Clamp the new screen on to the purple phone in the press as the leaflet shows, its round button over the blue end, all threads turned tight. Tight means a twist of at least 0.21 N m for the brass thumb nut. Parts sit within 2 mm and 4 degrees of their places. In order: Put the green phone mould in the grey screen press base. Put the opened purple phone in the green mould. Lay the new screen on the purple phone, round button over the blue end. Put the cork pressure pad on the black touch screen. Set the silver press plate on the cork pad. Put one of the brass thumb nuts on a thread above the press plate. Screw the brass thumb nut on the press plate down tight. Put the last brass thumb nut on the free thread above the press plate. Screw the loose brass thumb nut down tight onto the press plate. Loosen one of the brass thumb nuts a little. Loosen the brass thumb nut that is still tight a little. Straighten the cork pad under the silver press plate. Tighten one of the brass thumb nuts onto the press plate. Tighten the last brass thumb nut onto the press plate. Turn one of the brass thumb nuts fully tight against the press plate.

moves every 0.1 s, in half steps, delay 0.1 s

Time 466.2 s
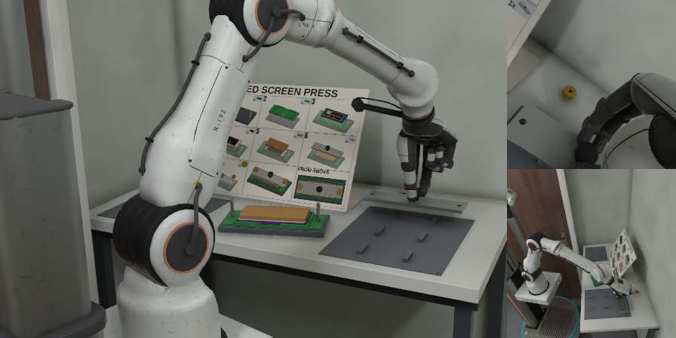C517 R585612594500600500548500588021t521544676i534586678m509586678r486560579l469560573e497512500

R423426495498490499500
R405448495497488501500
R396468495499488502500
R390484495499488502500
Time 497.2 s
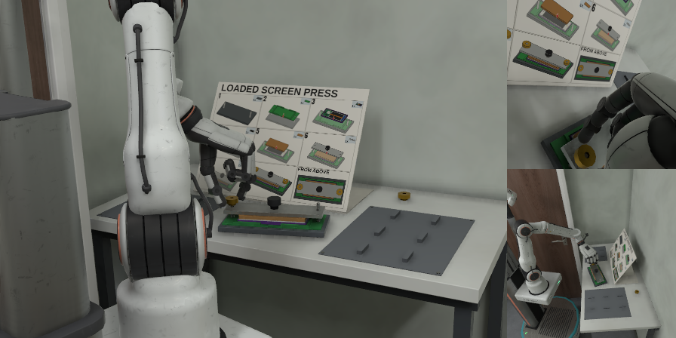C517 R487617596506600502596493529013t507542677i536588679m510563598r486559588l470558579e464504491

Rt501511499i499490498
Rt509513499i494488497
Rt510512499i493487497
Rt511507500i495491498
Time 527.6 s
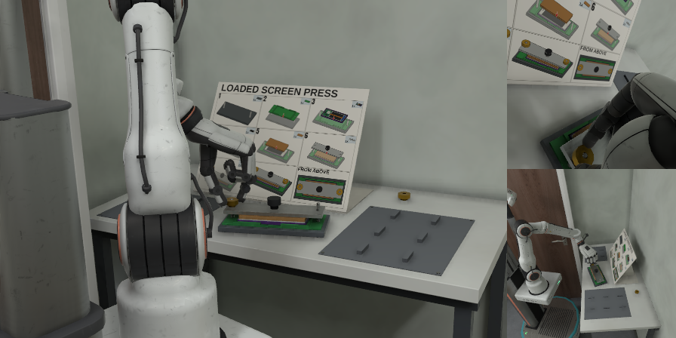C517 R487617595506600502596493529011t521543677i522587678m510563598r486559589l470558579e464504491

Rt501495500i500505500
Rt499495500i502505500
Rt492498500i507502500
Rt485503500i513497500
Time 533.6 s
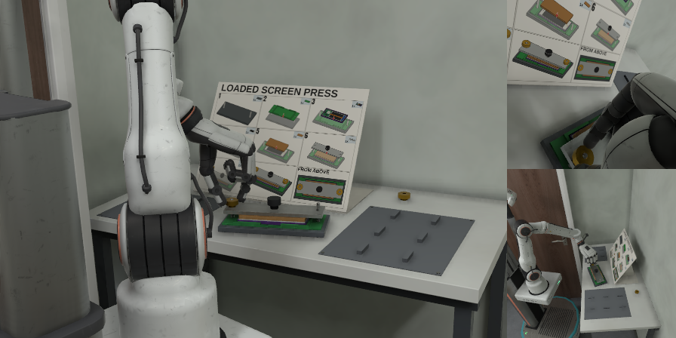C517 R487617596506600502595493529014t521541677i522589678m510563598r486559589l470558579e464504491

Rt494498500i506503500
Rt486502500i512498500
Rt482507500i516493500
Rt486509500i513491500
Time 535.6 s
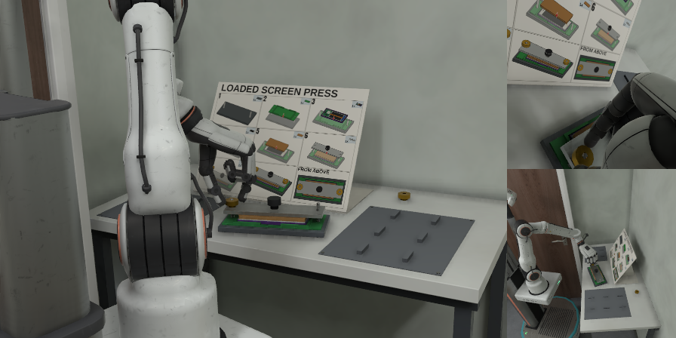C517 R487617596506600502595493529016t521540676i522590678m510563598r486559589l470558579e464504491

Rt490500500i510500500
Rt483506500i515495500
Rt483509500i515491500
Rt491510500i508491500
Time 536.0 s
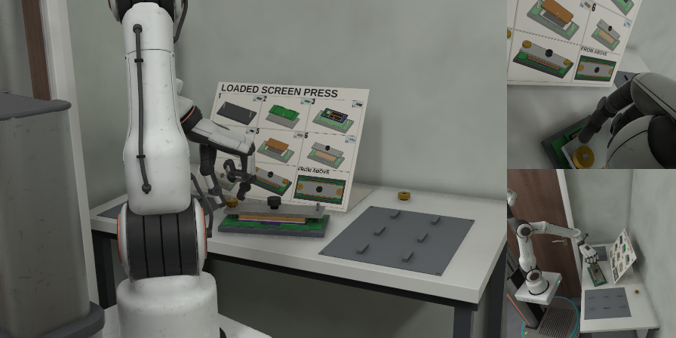C517 R487617596506600502596493529011t504543677i538587678m510563598r486559589l470558579e464504491

Rt502511499i500490498
Rt509513499i494487497
Rt511512498i493487496
Rt511507500i494492498
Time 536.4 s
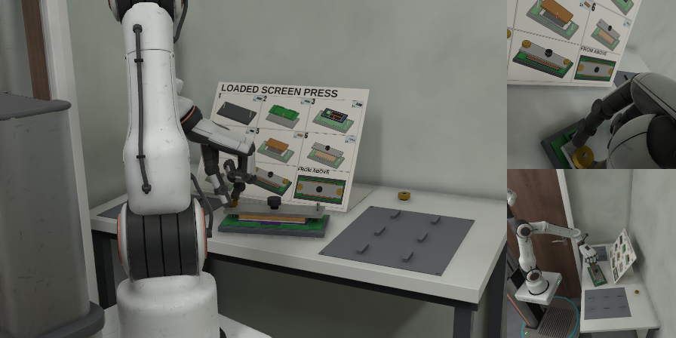C517 R487617596506600502596493529000t504551677i539578678m510563598r486559589l470558579e464504491

Rt512507499
Rt512507499i494493497
Rt513508498i494492496
Rt513509498i493492496
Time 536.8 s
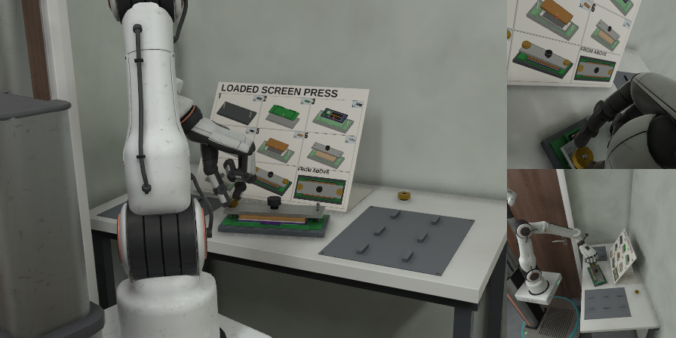C517 R487617596506600502595493529004t508548677i534582678m510563598r486559589l470558579e464504491

Rt514510497i494491496
Rt513511497i494490496
Rt512512496i495489496
Rt511513496i497489496
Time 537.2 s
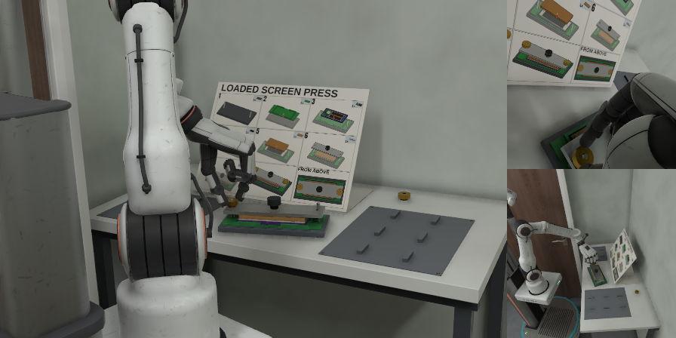C517 R487617596506600502595493529010t516544677i526586679m510563598r486559589l470558579e464504491

Rt503497500i498503500
Rt501495500i500506500
Rt499495500i502505500
Rt494499500i507502500
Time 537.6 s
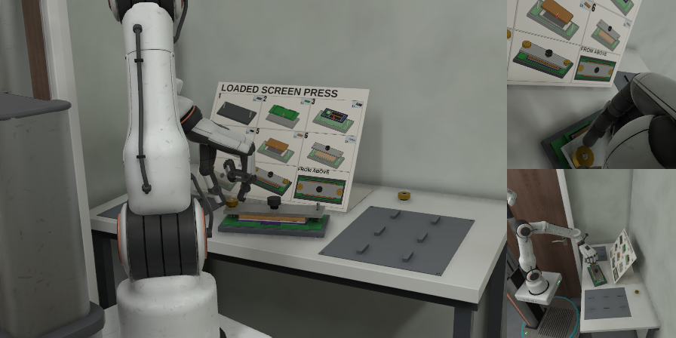C517 R487617596506600502595493529016t518540677i524590678m510563598r486559589l470558579e464504491

Rt487504500i512497500
Rt485508500i514492500
Rt490509500i510491500
Rt498510500i502491499
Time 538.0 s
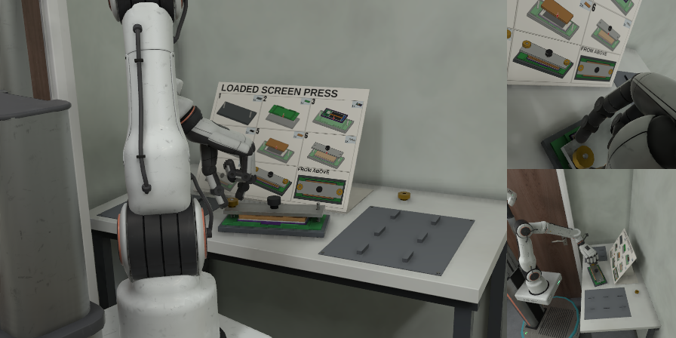C517 R487617596506600502596493529007t502546677i541584679m510563598r486559589l470558579e464504491

Rt506512499i495489497
Rt511513498i493487496
Rt512507499i495492497
hold
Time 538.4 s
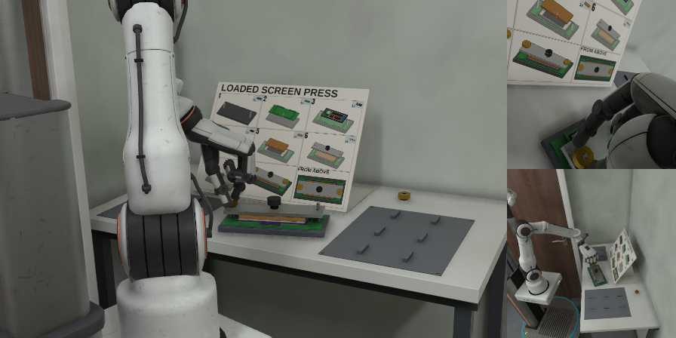C517 R487617596506600502596493529000t504552677i538578678m510563598r486559589l470558579e464504491

hold
Ri496492497
Rt511508499
Ri496492497
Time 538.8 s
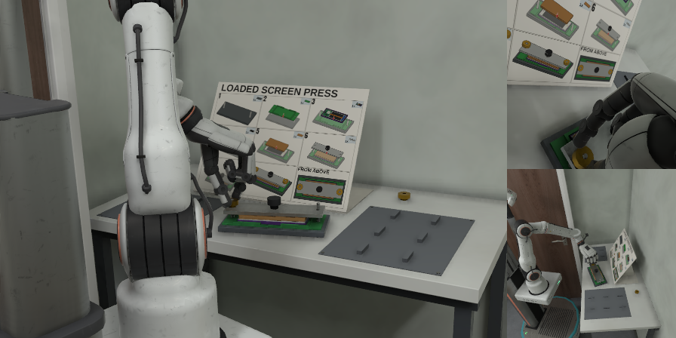C517 R487617596506600502595493529000t505550677i537579678m510563598r486559589l470558579e464504491

Rt511508499i496492497
Ri496492497
hold
Rt508510498
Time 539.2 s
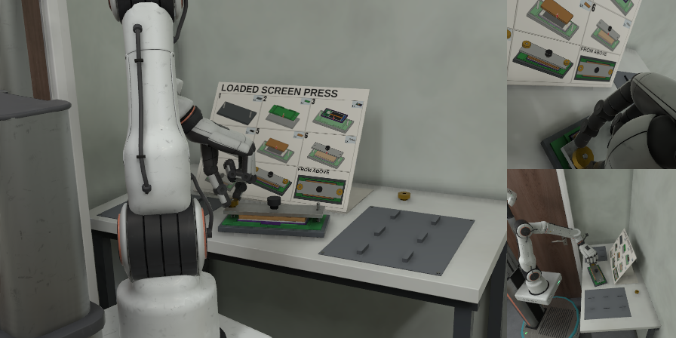C517 R487617596506600502595493529003t507549677i535581678m510563598r486559589l470558579e464504491

Rt503504499i500497498
Rt499497500i503504500
Rt498495500i503505500
Rt502493500i498507500
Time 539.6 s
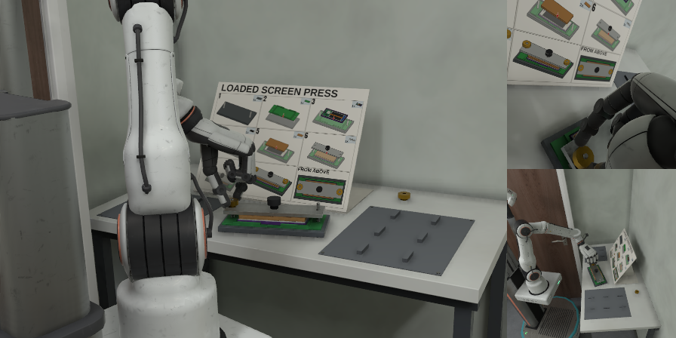C517 R487617596506600502595493529007t505546677i538584678m510563598r486559589l470558579e464504491

Rt508493500i492507500
Rt514494500i487506500
Rt513496500i488503500
Rt499501500i501500500m500500501
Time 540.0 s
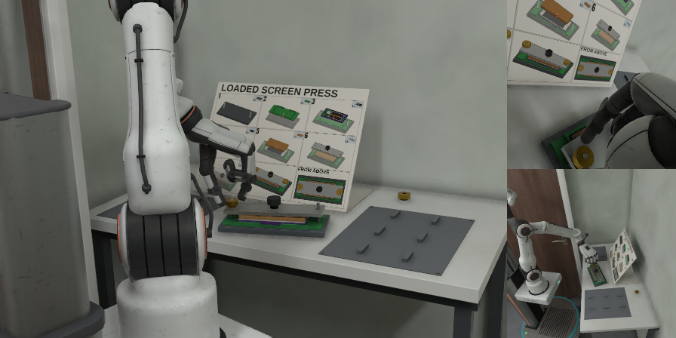C517 R487617596506600502596493529018t518539677i525592678m510563598r486559589l470558579e464504491

Rt502501500i497502500m499499506r500500503l500498503
Rt503501500m499499507l501498504
R501496498t505497500i495504500l501498504
R503478499t502495500i498505500r500499502l500500502
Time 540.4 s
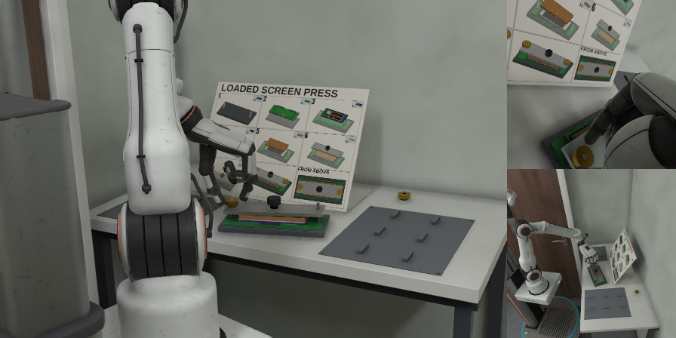C517 R487617596506600502596493529017t520540677i522594678m509562605r486559591l470556583e464504491

R503456499l500500501
R508428496l500500501
R515410492500498500500r500499501
R532406486500492500500
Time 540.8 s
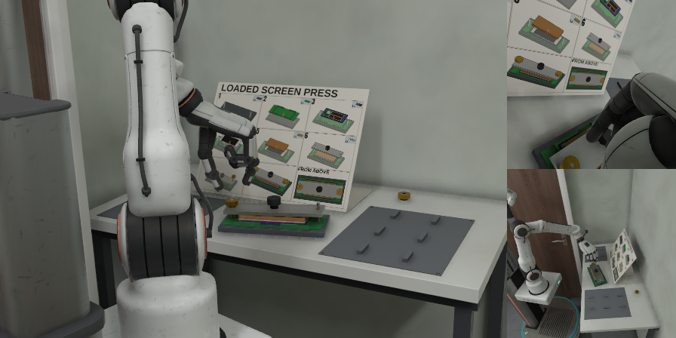C517 R488605595506600503595493529024t521535677i522598678m509562606r486558593l470555585e465504486

R551412479499484502500
R574434474499476502500
R592462472500474500500
R603482477500472500500
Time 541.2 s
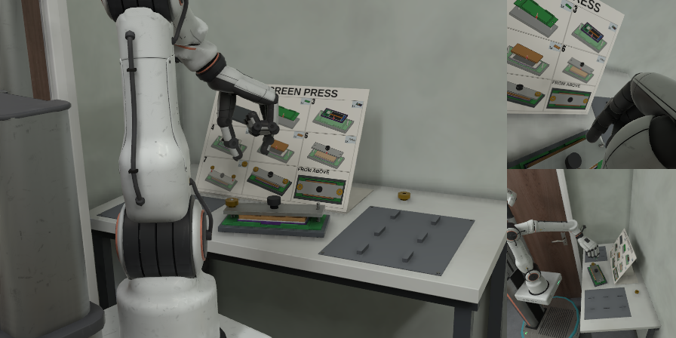C517 R504588590505600503589495545024t521535677i522598678m509562606r486557594l470555585e466503469

R605494489500470500500
R608498507501470498500
R607498521501470498500
R607498534503470499500
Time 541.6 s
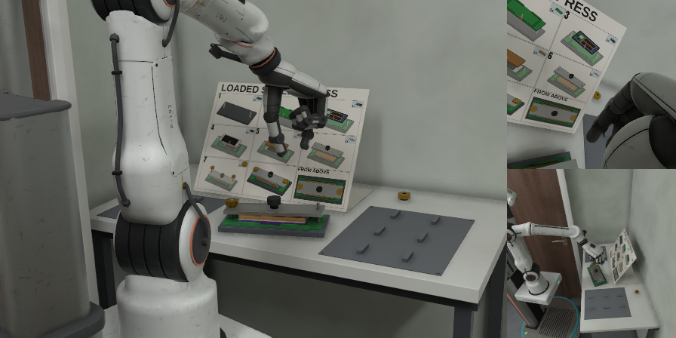C517 R524587590503600502578497563024t521535677i522598678m509562606r486557594l470555585e465503469

R604500541503472499500
R602500547503472499500
R599500550503472499500
R596500553503470499500
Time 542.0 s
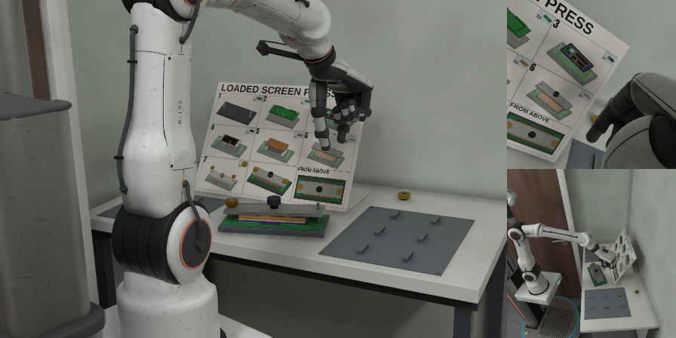C517 R546587600501600501562498579024t521535677i522598678m509562606r486557594l470555585e472503483

R592502558503470499500
R592504560503470499500
R592508560503470499500
R586520557502472501500
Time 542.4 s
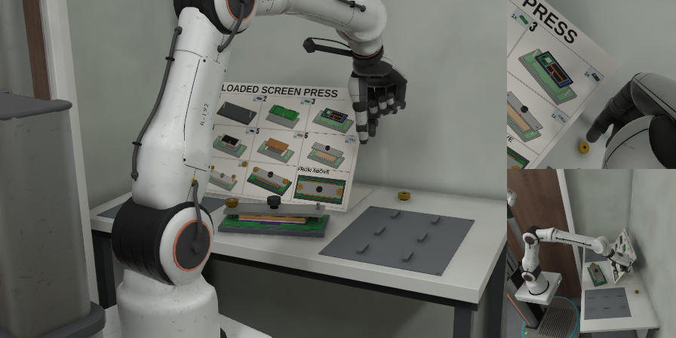C517 R569588615501600500539499592024t521535677i522598678m509562606r486557594l470555585e493512505

R577534553502472501500
R568556548503472499500
R560576541503476499500
R543588529502484501500
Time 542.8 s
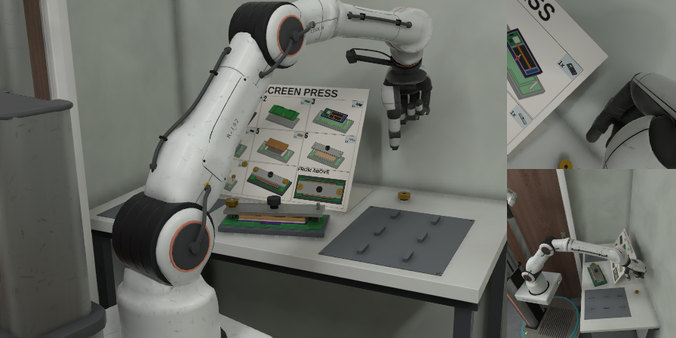C517 R583596624500600499521501598024t521535677i522598678m509562606r486557594l470555585e507524516

R529594520502490501500
R515588511
R506576506
R499558502
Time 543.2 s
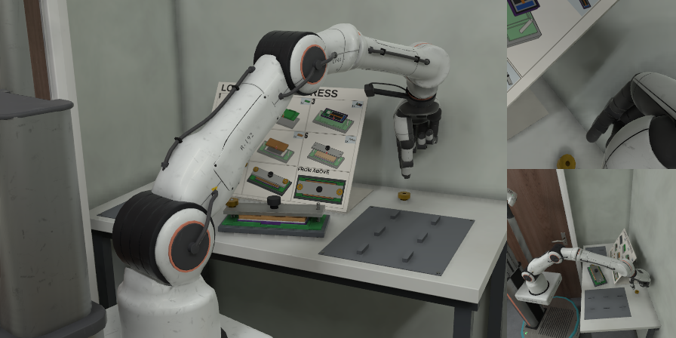C517 R589615628500600499514501599024t521535677i522598678m509562606r486557594l470555585e516536523

R498542499
R498524499
hold
hold
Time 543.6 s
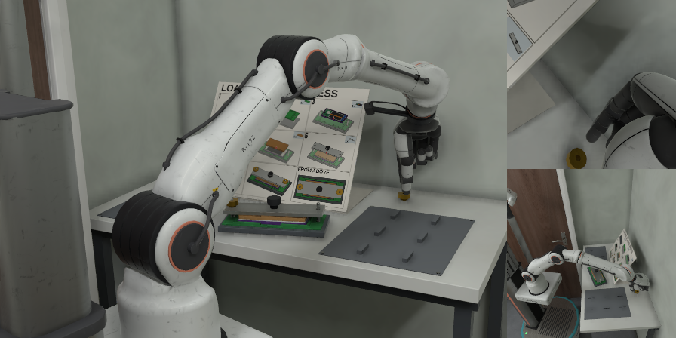C517 R589623629500600500514500599024t521535677i522598678m509562606r486557594l470555585e517538524

hold
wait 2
R497498497
hold
R498498499
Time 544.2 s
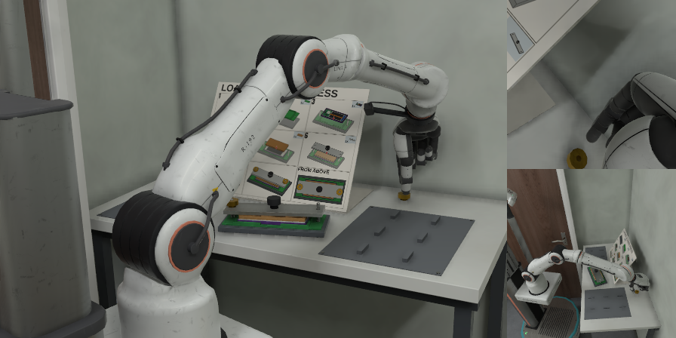C517 R589623629500600500514500599024t521535677i522598678m509562606r486557594l470555585e517538524

hold
hold
R501510498
R503520499
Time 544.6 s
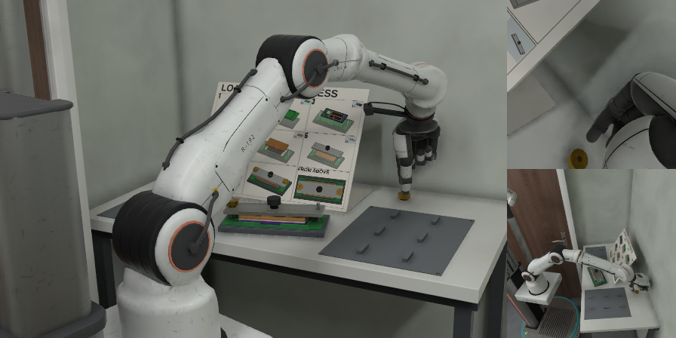C517 R589623629500600500514500599024t521535677i522598678m509562606r486557594l470555585e517538524

R503524499
R501516498
R499510497
R499506497
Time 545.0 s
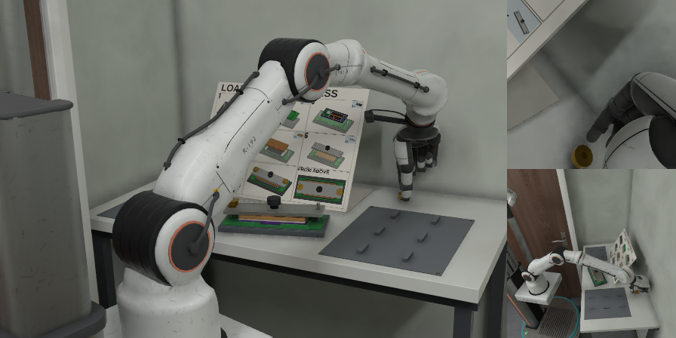C517 R589627629500600500514500599024t521535677i522598678m509562606r486557594l470555585e518540525

R499506497
hold
R501502498
Rt500505500i500495500
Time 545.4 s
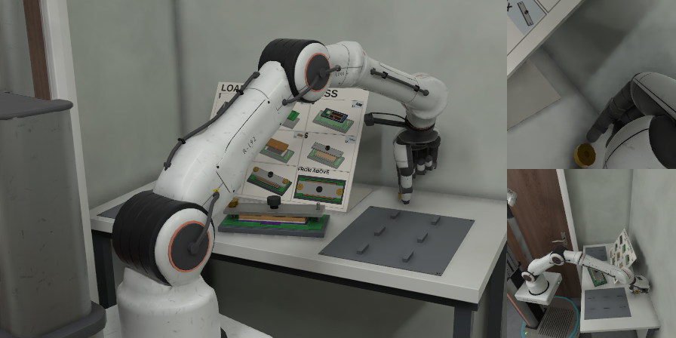C517 R589629629500600500514500599024t521535677i522598678m509562606r486557594l470555585e518540525

R499502497
Ri500495500
Rt500505500i500495500
Rt500505500i500495500
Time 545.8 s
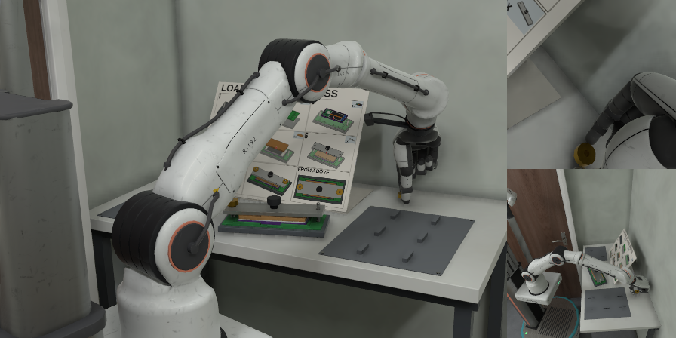C517 R589629629500600500514500599019t521538677i522593678m509562605r486557594l470555585e518540525

Rt500505500i500495500
Rt500506500i500494500
Rt500506500i500494500
Rt500503499i500498499
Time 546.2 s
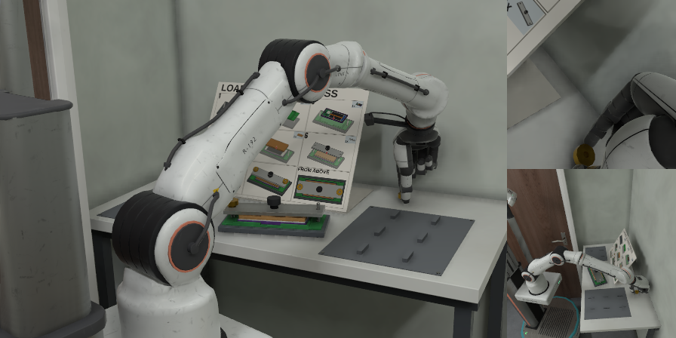C517 R589629629500600500514500599013t521541677i522588679m509562605r486557594l470555585e518540525

Rt500507498i501494498m500500498r500500499l500500499
Rt501512496i502489496m500499495r500500496l501500496
Rt501515496i502488496m500499495l501501496
Rm500500495r500500496l501501496
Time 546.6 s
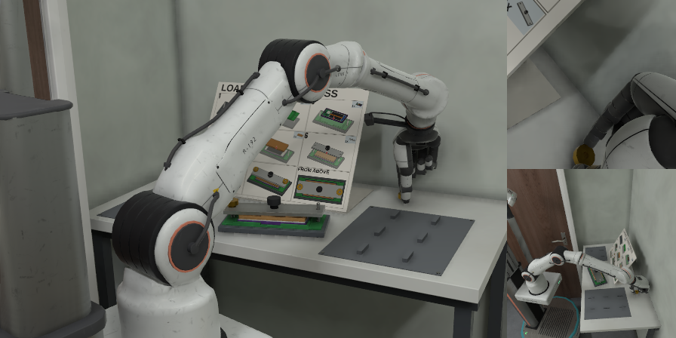C517 R589629629500600500514500599011t521542677i522586678m509562602r486557591l470556582e518540525

Rm500500496r499500496l501501496
Rm500500496r499500496
Rm500500496r500501496l500501497
Rm500500496r500501496l500501497
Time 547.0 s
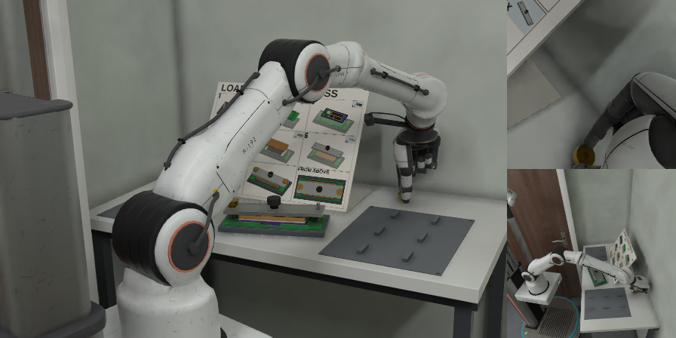C517 R589629629500600500514500599011t521542677i522586678m509562597r486557586l470557578e518540525

R498490499m500500496r500501496l500501497
R498472499m500500496r500501496l500501497
R499442497i501488497m500500496l500501497
R499416497t502514497m500501497r499502498l500501498
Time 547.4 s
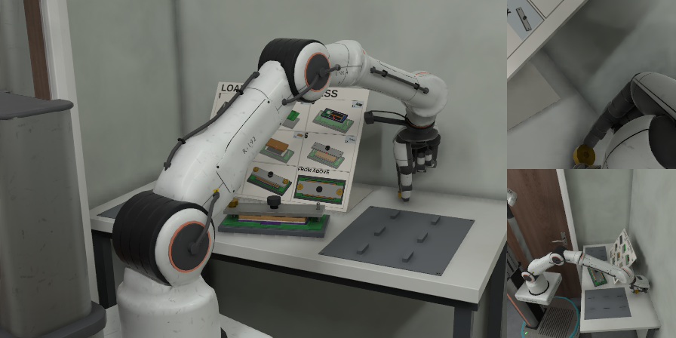C517 R589627629500600500514500599011t521543677i522587678m509562593r486558582l469558574e518539525

R497402495
R494398494
R491396490500498500500
R489392490500492500500
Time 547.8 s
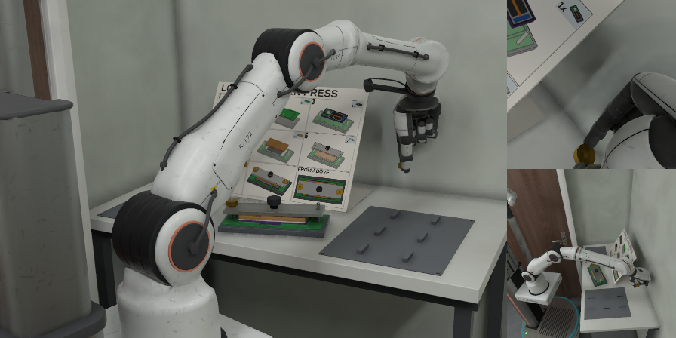C517 R588607628500600500515499599011t521543677i522587678m509563590r486560580l469559572e515535522

R484394486499484502500
R480400483499472502500
R475402479499466502500
R467406472499464502500
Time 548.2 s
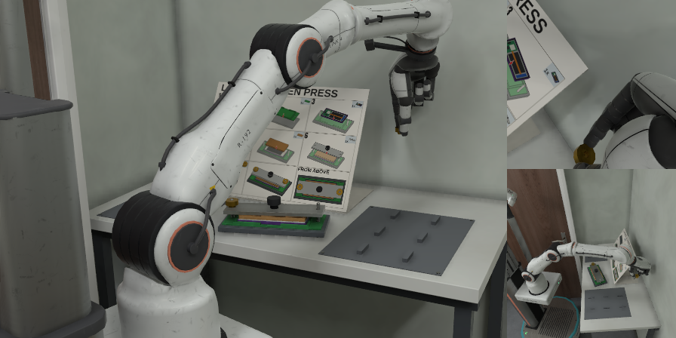C517 R585582625501600501499499600011t521544677i522587678m509563590r485560580l469559572e517535521

R455416464497462501500
R446426454497462501500
R437448449497464503500
R431468443499466504500
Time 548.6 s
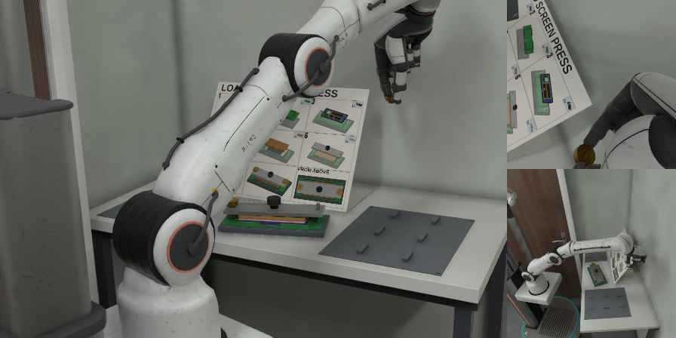C517 R575564618501600501472499596011t521544677i522587678m509563590r485560580l469559572e516534520

R429486440497468503500
R426494439497466503500
R422500438497464503500
R420506435497464503500
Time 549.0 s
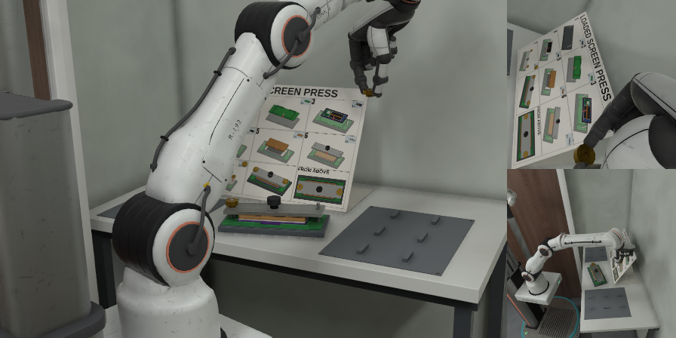C517 R562561607501600501452499587011t521544677i522587678m509563590r485560580l469559572e508523512

R420516435497462503500
R430536445497462503500
R436558451497462503500
R446576459495464503500
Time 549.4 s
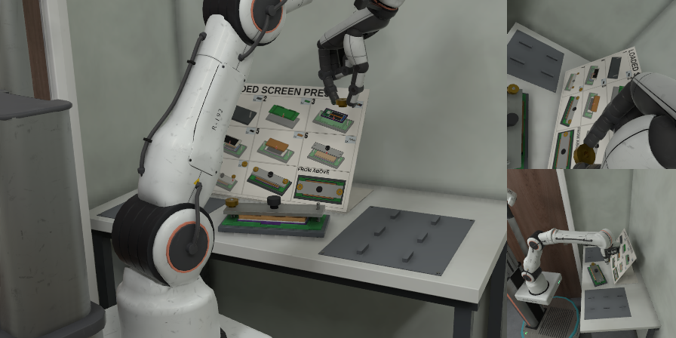C517 R544567592501600502427500568011t521544677i522587678m509563590r485560580l469559572e496512502

R458584467495466503500
R470594475497472503500
R479598482497480503500
R485598487
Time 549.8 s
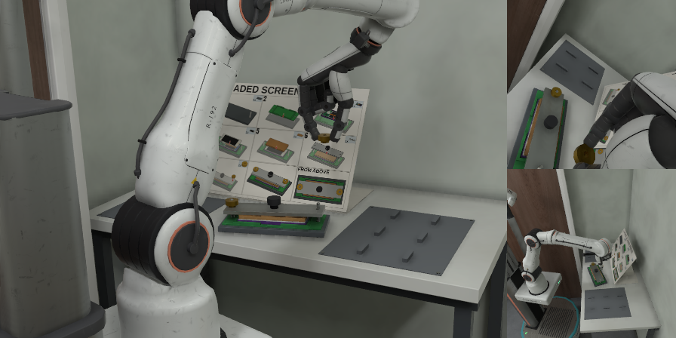C517 R535587586500600500413500550011t521544677i522587678m509563590r485560580l469559572e494512502

R491588490
R494574494
R495560496
R497544497
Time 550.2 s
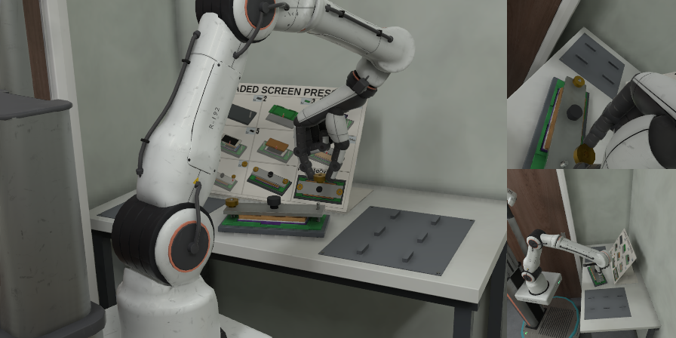C517 R534604584499600499412500548011t521544677i522587678m509563590r485560580l469559572e496513504

R499530497
R499514496
hold
hold
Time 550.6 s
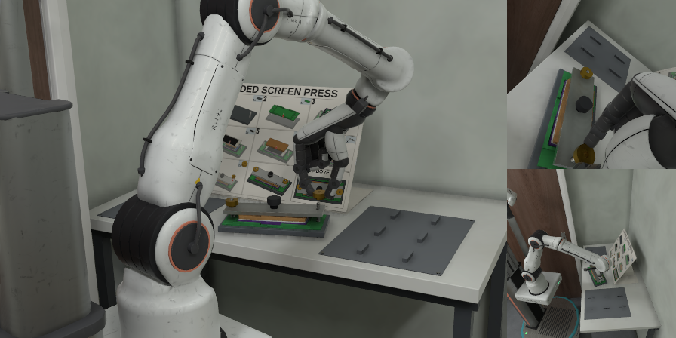C517 R533612584499600499412500548011t521544677i522587678m509563590r485560580l469559572e497514505

hold
R498500499
R496502501
R496506501
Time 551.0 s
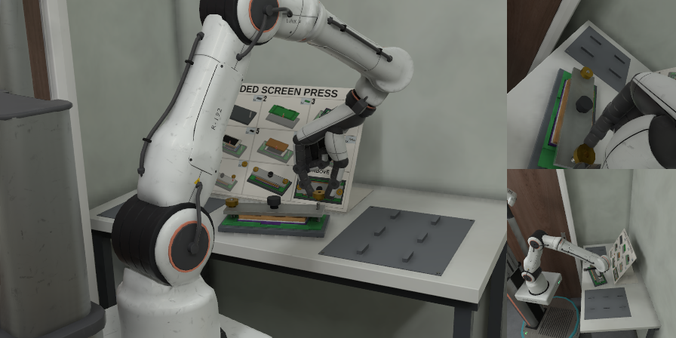C517 R533612584499600499412500548011t521544677i522587678m509563590r485560580l469559572e497514505

R496508499502500501500
R499508497
R499508497
R499508497
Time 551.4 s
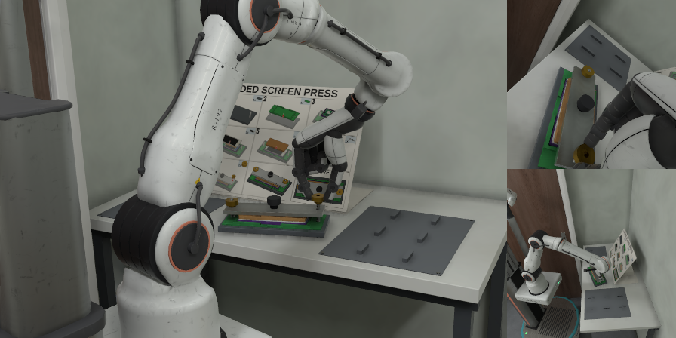C517 R533614585499600500412499548011t521544677i522587678m509563590r485560580l469559572e497514505

R499510497
R501508498
R501506498
hold
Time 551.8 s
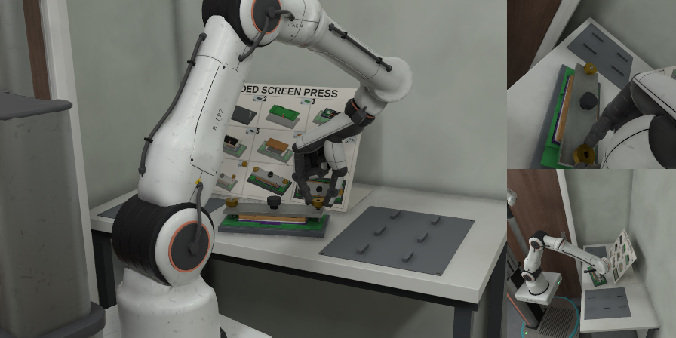C517 R533616585499600500412499547011t521544677i522587678m509563590r485560580l469559572e498515506

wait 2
R498498499t501509498i501490497r500501499
Rt500503499i500497499r500501500
Rt500499500i500501500r500499500
Rt500499500i500502500r500499500
Rt500499500i500502500
Rt500498500i500503500
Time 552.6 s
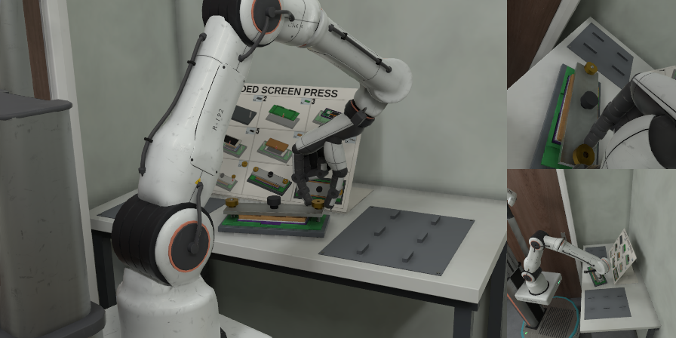C517 R533617585499600500412499548015t522541677i522589678m509563590r486559580l469559572e498515506

Rt500496500i499505500m500500503r500499502l500499502
Rr500499505l501498505
Rt500500499m500499509r500499505l500498504
Rm500499506r500499509l501498507
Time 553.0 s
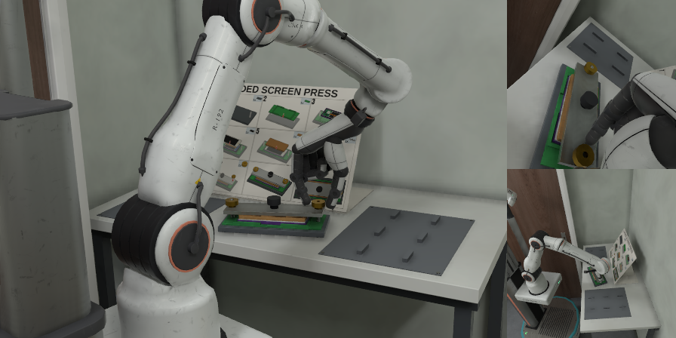C517 R533617585499600500412499548020t522538677i521594678m509563594r486558584l469557576e498515506

Rt500501500l501500505
R501498496501500503500m500500503r500499506l501500504
R501498496503500505500r500500503l500500502
R501500496504500506500m499500503r500500502l500500502
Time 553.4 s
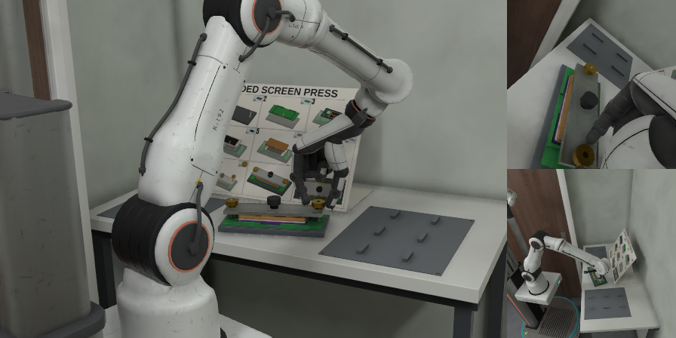C517 R533617585497600501412497547019t522539677i521595678m509562600r486557592l469556582e499515506

R501500496503500505500m499500503r500500502l500500502
Rm500500503r500500501
Rm500500503l501499501
Rm500500503l501499501
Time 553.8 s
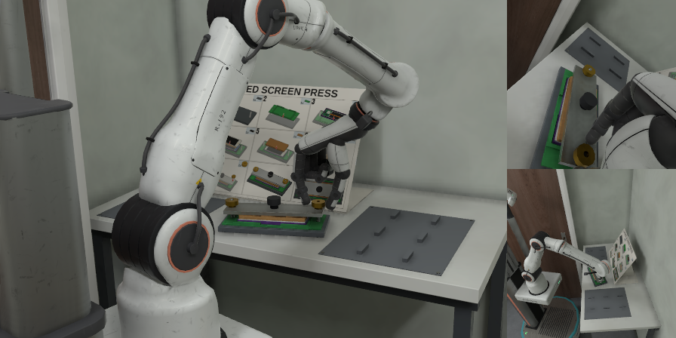C517 R533617584495600502412495547019t522539677i521595678m509561604r486557594l470556584e500516506

Rm500500503
Rt499504500i500495500
Rt500506500i501493500
Ri501493500
Rt500500499i501493500
Rt500502499i500497499
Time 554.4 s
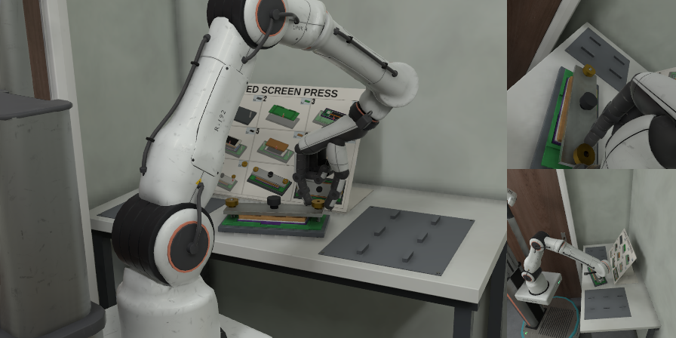C517 R533617584495600502412495547012t521542677i522589679m509561606r486557594l470555585e500516506

Rt501508498i501493497m500500498r500500498l500500498
Rt501513497i501489496m500499495r500500496l501500496
Rt501515496i502487496r500500496
Rm500500495r500500496l501501496
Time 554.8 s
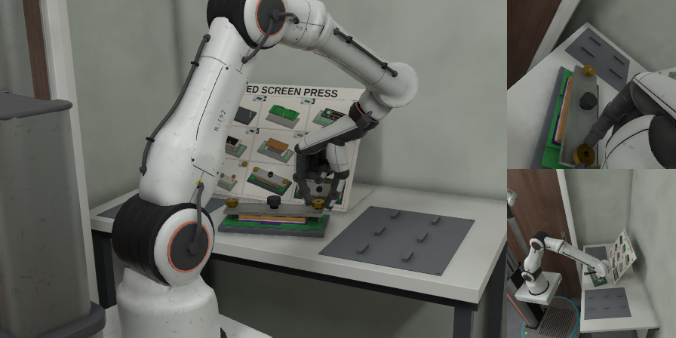C517 R533617584495600502412495547010t521543676i522587678m509561602r486557591l470556582e499516506

Rt501513497m500500495r500500496l501501496
Rr500500496
Rm500500496r500501496l500501497
Rm500500496r500501496l500501497
